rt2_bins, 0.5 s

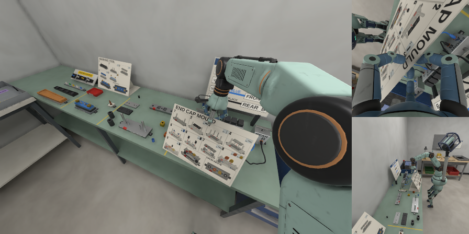R 482 254 247, -13 1 -99, 99 -7 -13, 24, tips 0 -20 133, 17 10 132, -17 10 133. Base. Head 25 45. Camera 46 245 673, 64 30 -71, 42 -91 0

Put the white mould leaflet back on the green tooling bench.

0 127 128 169 124 72 131 184 128 126 128 130 129 128 126 129 128 128 128 128 128 128
